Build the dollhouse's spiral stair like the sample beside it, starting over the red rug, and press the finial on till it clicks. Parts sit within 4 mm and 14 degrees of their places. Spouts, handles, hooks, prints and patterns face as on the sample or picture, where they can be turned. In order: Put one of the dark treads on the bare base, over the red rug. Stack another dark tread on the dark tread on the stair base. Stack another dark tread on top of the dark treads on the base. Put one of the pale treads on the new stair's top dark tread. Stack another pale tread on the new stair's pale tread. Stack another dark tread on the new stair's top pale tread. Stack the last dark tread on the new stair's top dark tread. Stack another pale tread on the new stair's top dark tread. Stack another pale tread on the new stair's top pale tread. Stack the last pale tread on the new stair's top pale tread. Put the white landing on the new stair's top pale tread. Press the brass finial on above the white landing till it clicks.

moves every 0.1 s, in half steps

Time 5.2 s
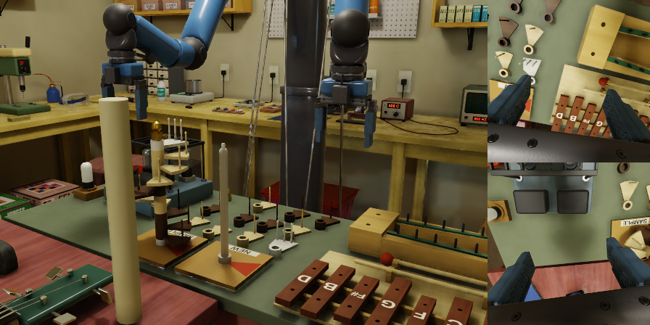C515 R425547539500600500588500452094e458511608 L553553491500600500588500452094e568520566

hold
R500504500 L500504500
R500516500e500518500 L500516500e500518500
R502532501e500536500 L500532500e500536500
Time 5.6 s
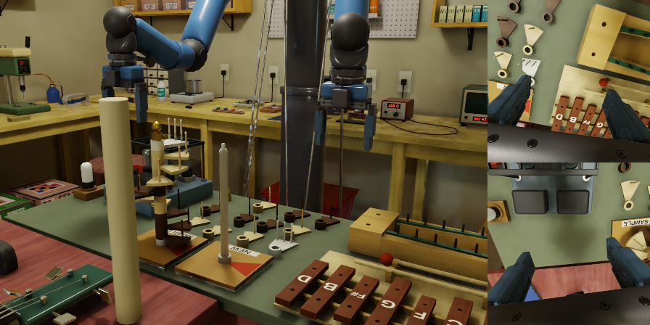C515 R425550539500600500588500452094e458512608 L553556491500600500588500452094e568521566

R502546501e502544501 L500546500e502544501
R500552500e500542503 L500552500e500542503
R500546500e500540500 L499546502e500542503
R500538500e500540500 L499538502e500540500
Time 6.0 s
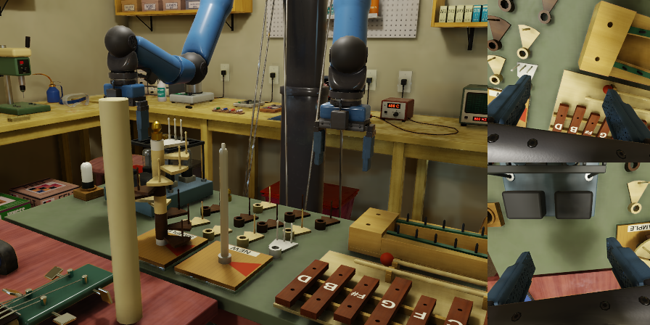C515 R425561539500600500588500452094e459522608 L552567491500600500588500452094e569531566

R500538500e500540500 L500538500e500540500
R500540500e500540500 L502540501e500540500
R500534500e498540499 L502534501e500540500
R500522500e498536496 L500522500e498536496
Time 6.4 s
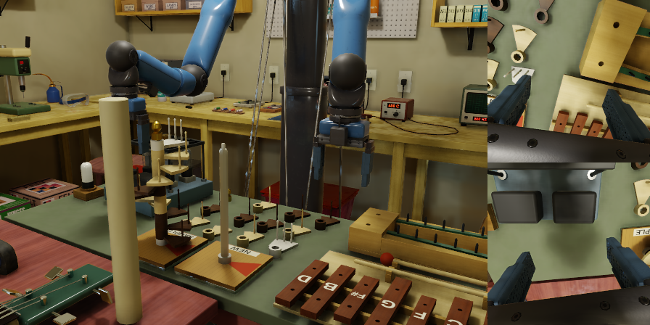C515 R425569539500600500588500452094e459531608 L553575492500600500588500452094e569540566

hold
hold
hold
hold
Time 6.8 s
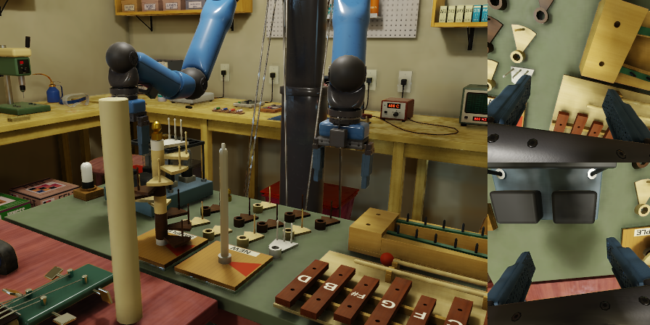C515 R425570538500600500588500452094e458533608 L552575491500600500588500452094e568542566

hold
L497504508496492502460
L492506517492484504460
L488508528488478506460
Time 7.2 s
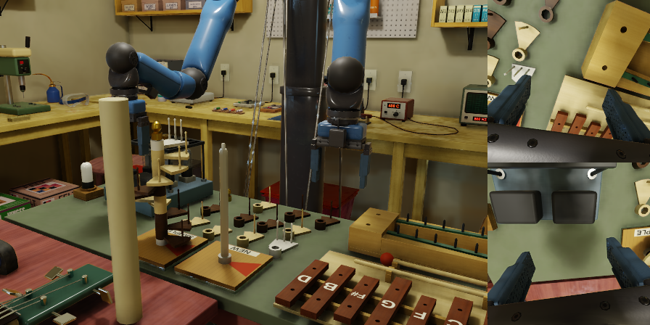C515 R425570538500600500588500452094e459533608 L552576493499600497591500458094e569544569

L485510534485472506500
L486510537482470506500
L487512536482470506460
L485514534482468503500
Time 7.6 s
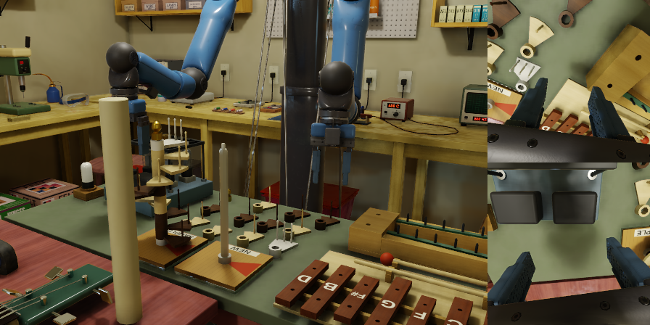C515 R425570539500600500588500452094e459533608 L548579502497598482598500482054e571549583

L485514534482468503500
L487512536482470501500
L489510537482470501500
L487508538482468501500
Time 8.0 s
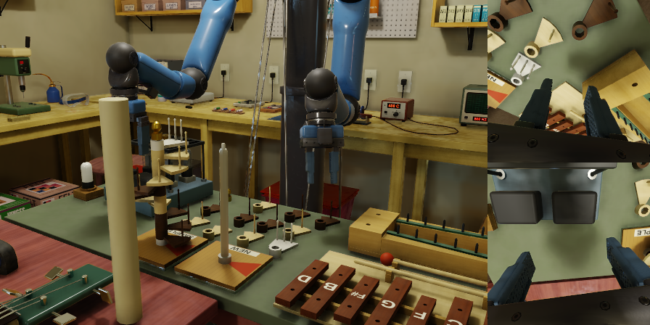C515 R425570539500600500588500452094e458533608 L545581509501595469600500503043e573552597

L489508540481468498500
L490508538482470496500
L490512535482470496500
L492518532482468496500
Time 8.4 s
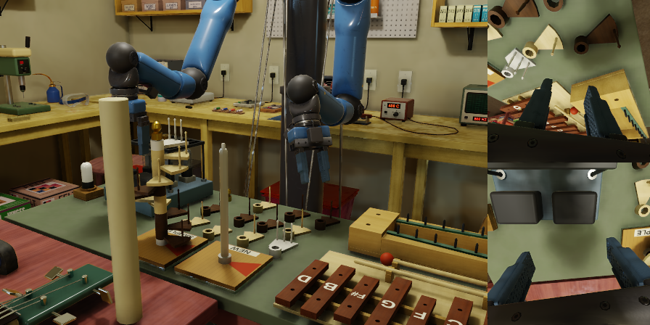C515 R425570539500600500588500452094e459533608 L543583517512590457596500527043e577552607

L495526529484468495500
L500536523483468492500
L503544518483470492500
L507546508489478494500
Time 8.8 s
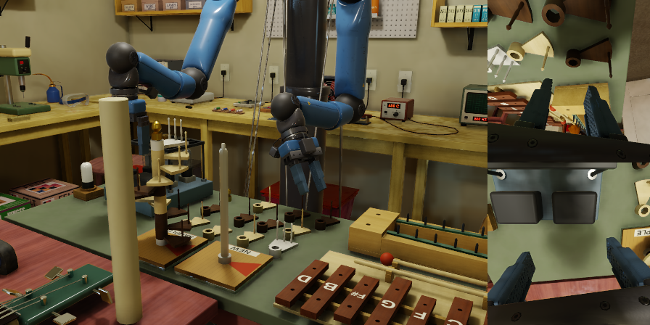C515 R425570539500600500588500452094e459533608 L543592523530582451586500551043e580552610

L507542498494488498500
L505524497497494500500
hold
L502500501500500500500
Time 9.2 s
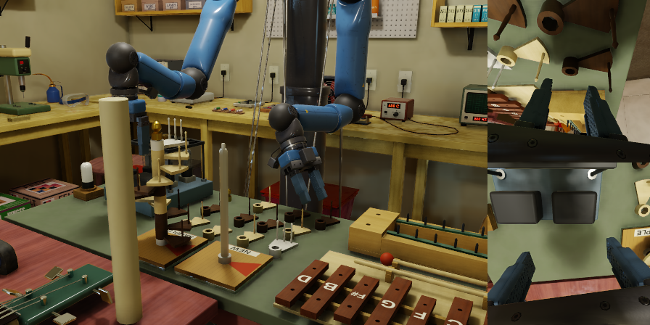C515 R425570538500600500588500452094e459533608 L544597522532581450584500555043e580552609

hold
L501502498
L505516491
L511530483
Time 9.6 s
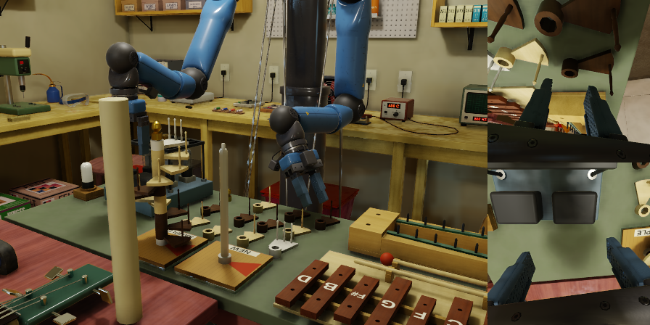C515 R425570539500600500588500452094e459533608 L545599521532581450584500555043e580552609

L516542480501502498500
L516546480
L511536483
L507522491
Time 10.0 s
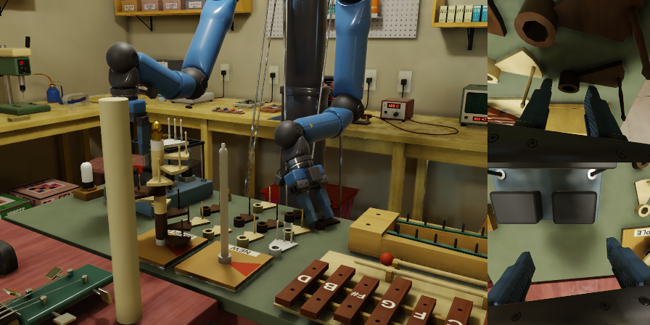C515 R425570539500600500588500452094e459533608 L548608517533581451584499554043e578552608

L504510495
hold
hold
L502500501499500502479
hold
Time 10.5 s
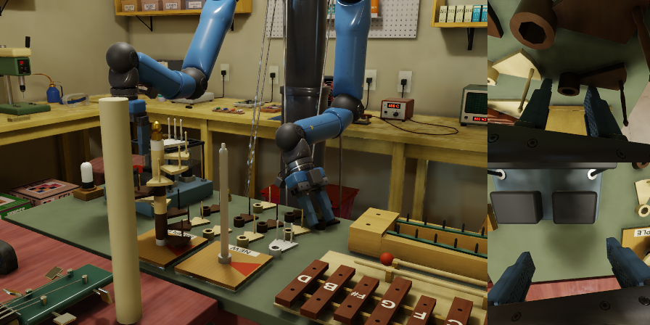C515 R425570539500600500588500452094e459533608 L548609516532581450584500554043e578552608

hold
hold
hold
hold
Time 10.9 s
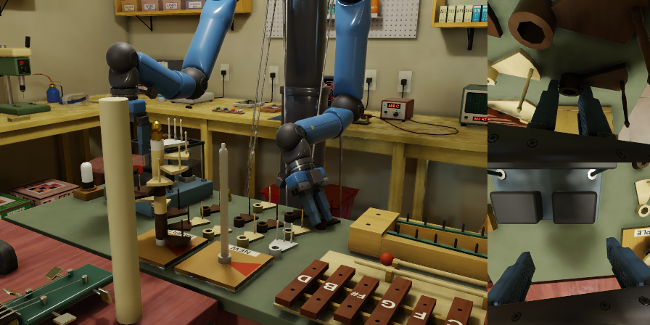C515 R425570539500600500588500452094e459533608 L548609516532581450584500554027e578552608

hold
L500498500500500500494
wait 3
L498476499500502500500
L497448495500504500500
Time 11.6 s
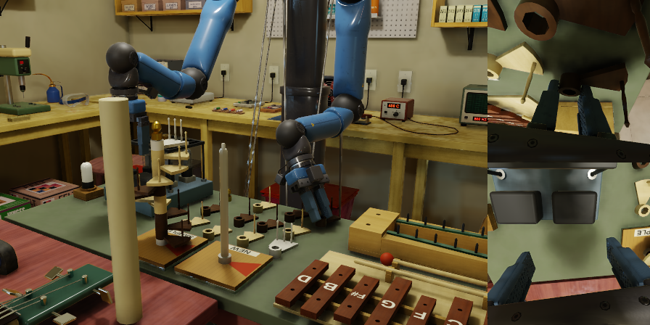C515 R425570539500600500588500452094e459533608 L548605516531581450585500553027e579552608

L494426482500514500500
L488414470500524500500
L478420460500532497500
L468436454500536497500
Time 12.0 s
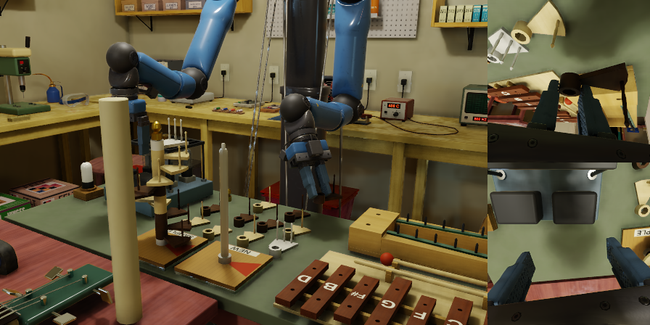C515 R425570539500600500588500452094e459533608 L544588509521580445594499535027e577552607

L456440452500536500500
L450438453499538502500
L448434456500538500500
L446428459500538500500
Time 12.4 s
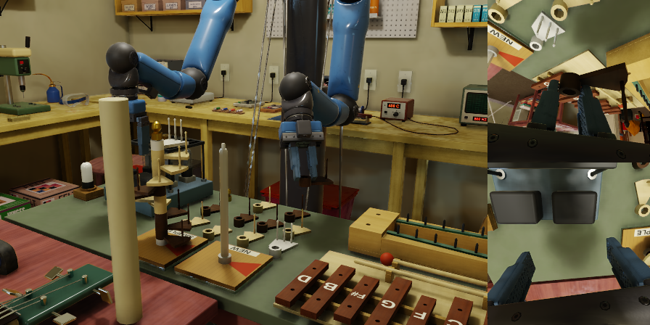C515 R425570539500600500588500452094e459533608 L533574499505581441600499507027e572552599

L446420462500538500500
L447416463500536500500
L447422463500536500500
L447432461499538502500
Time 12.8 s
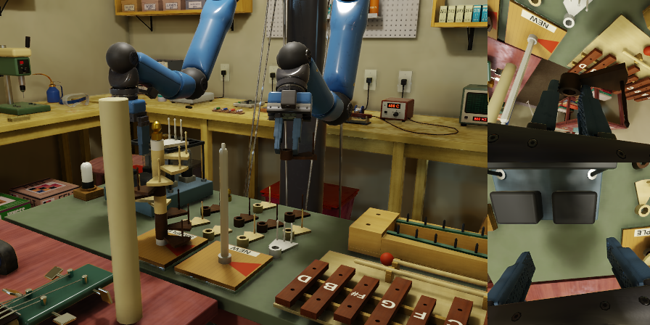C515 R425570539500600500588500452094e459533608 L521556490487580442598499478027e565549586

L446444459499538502500
L445454456500538500500
L442462454500538500500
L442468454500536500500
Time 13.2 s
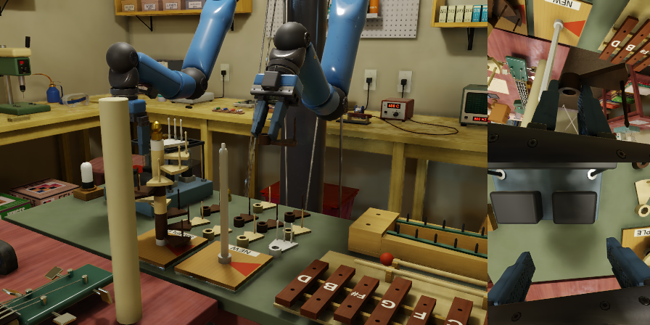C515 R425570539500600500588500452094e459533608 L510547482473580447589499454027e558543572

L441470456500536500500
L441472456500536500500
L447478461500534503500
L455484464499530502500
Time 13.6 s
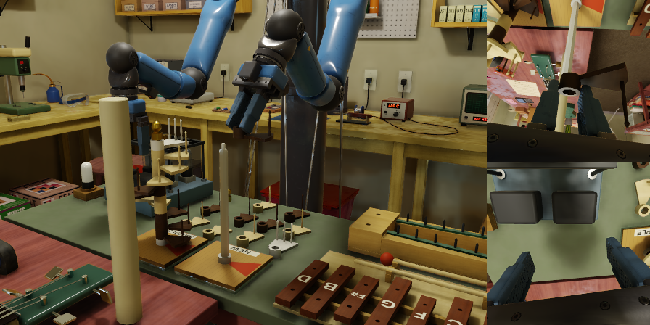C515 R425570539500600500588500452094e459533608 L496541471458580458571500429027e552534558

L462488470500524500500
L470494476500520500500
L478502483499514502500
L486506489500508500500
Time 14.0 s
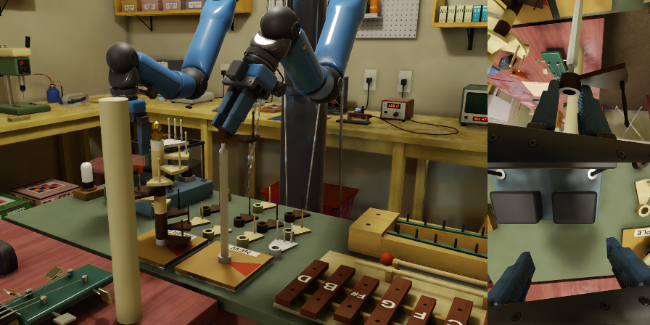C515 R425570539500600500588500452094e459533608 L489541466453580464560500420027e550528552

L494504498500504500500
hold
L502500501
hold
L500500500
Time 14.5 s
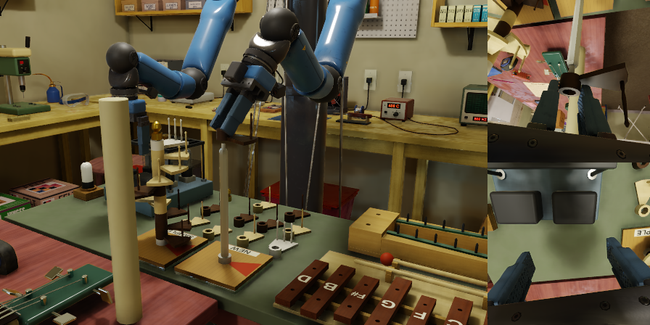C515 R425570539500600500588500452094e459533608 L489541465452580464560500420027e549528551

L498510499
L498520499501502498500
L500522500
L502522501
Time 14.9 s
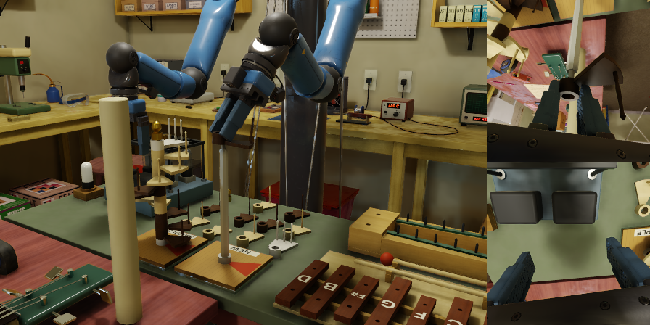C515 R425570539500600500588500452094e459533608 L489544465452580465559500419026e550528551

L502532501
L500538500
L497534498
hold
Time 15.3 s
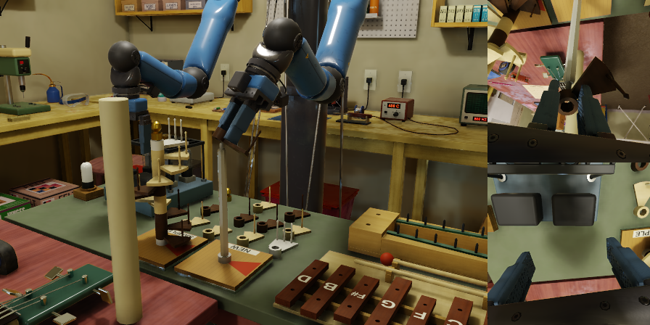C515 R426569539500600500588500452094e459533608 L491546466452580464559499419026e551529552

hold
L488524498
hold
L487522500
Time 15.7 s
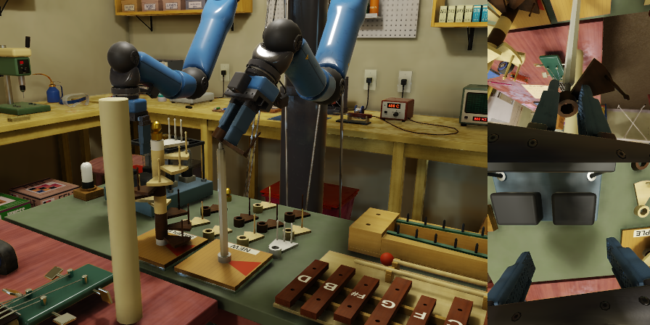C515 R426569539500600500588500452094e459533608 L491546465452580464559499420027e551529553

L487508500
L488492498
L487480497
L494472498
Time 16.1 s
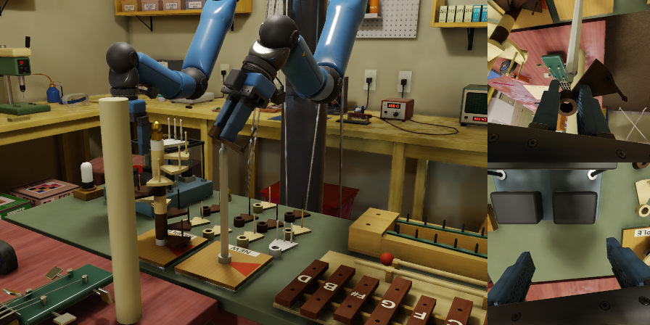C515 R425570539500600500588500452094e458533608 L488544465453581465559500419026e549528551

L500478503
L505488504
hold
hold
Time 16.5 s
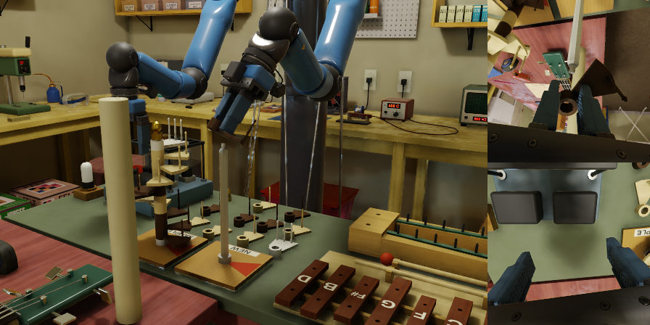C515 R425569539500600500588500452094e458533608 L489541465452581465559500419026e549527550

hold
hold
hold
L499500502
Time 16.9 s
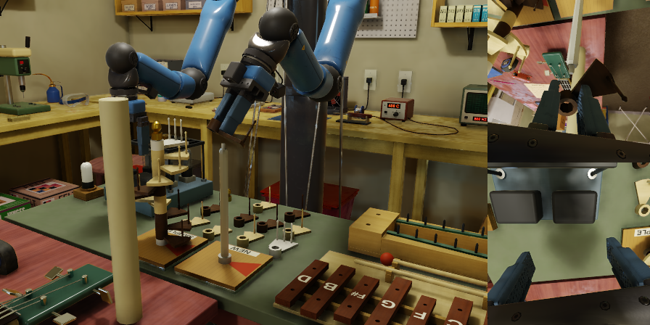C515 R425570538500600500588500452094e459533608 L489541465453581465559500419025e549527550

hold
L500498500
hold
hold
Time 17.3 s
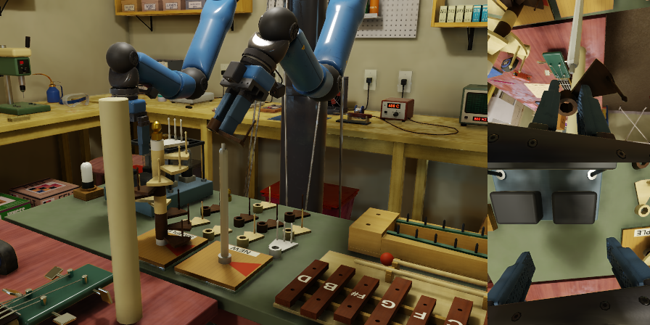C515 R425570539500600500588500452094e459533608 L489541465452581465559500419025e549527550

L511486512502500497500
L527476524505498494500
L549494544510496487500
L565522559514496483500
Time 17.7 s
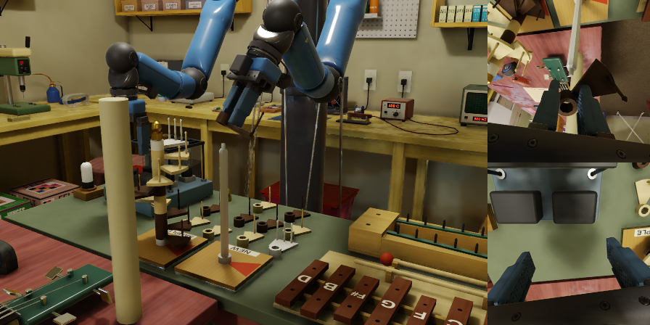C515 R425570538500600500588500452094e459533608 L494539470457585468560500420025e550529552

L568546562514496483500
L566562558512496484500
L562570554511496486500
L560574553511496486500
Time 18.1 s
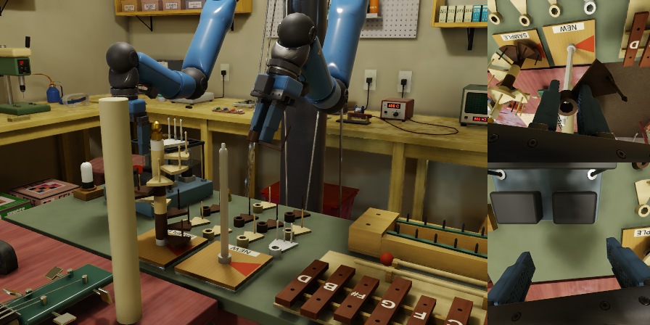C515 R425570539500600500588500452094e459533608 L509551483469591475563500422025e556537561

L557574553511496486500
L557574553511496486500
L559572552511496486500
L559570552512496484500
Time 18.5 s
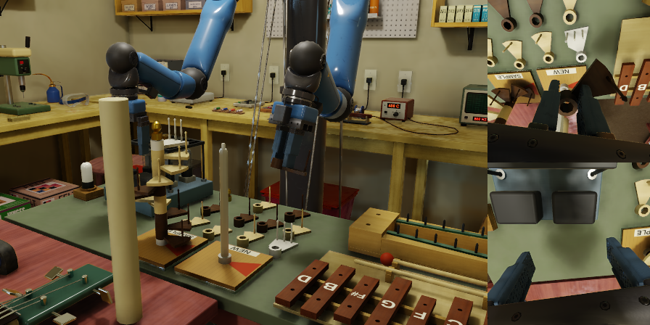C515 R425570539500600500588500452094e458533608 L522568495479596482565500424025e563544573

L560570553514496486500
L560568553513494487500
L559568554511494486500
L559568554511496486500
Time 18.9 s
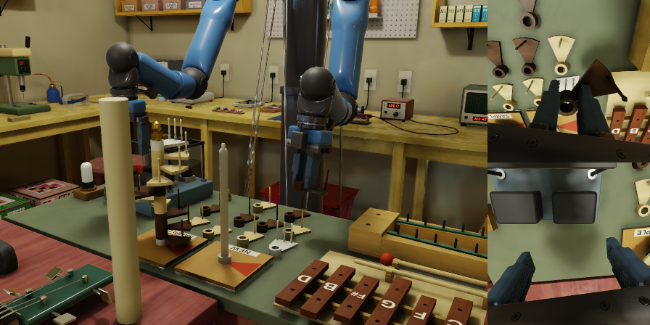C515 R425570539500600500588500452094e459533608 L535584507490599491568500427025e568549584

L557570553512496489500
L553572549510496490500
L543566539507498491500
L530558529505498494500
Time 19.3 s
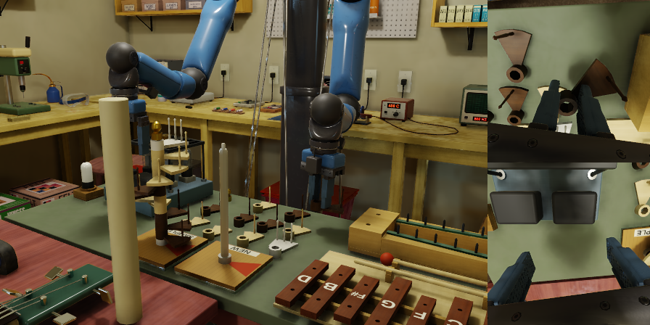C515 R425570539500600500588500452094e459533608 L547599517498600498570500428025e573551594

L521550519504498495500
L511544512
L505532504500500497500
L503520500497500498500
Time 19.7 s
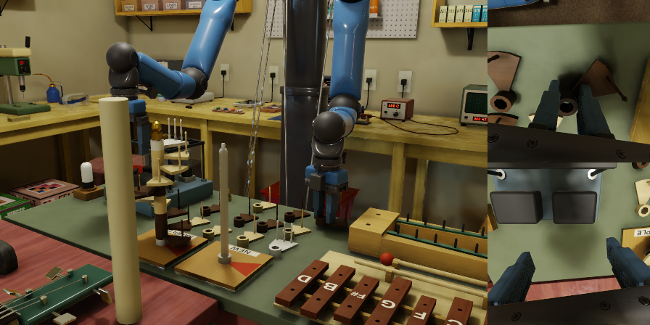C515 R425570539500600500588500452094e459533608 L550609520501600500570499429025e574552597

L500512500
L500508500498500499515
L500504500
hold
